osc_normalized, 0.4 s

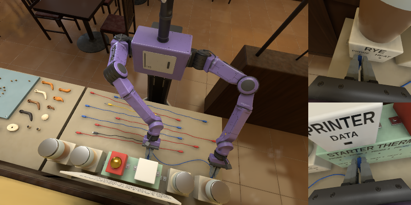R 633 59 115, 72 -1 -69, -1 -100 0, 12. L 638 456 62, 72 -1 -70, -1 -100 0, 12. Base. Camera 745 72 993, -47 -6 -88, -21 98 5

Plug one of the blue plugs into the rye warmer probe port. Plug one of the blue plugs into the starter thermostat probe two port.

[-0.047, 0.003, 0.010, -0.001, 0.055, -0.004, 1.00, -0.046, -0.003, 0.011, 0.001, 0.043, 0.004, 0.99, 0.002, 0.000, -0.002]
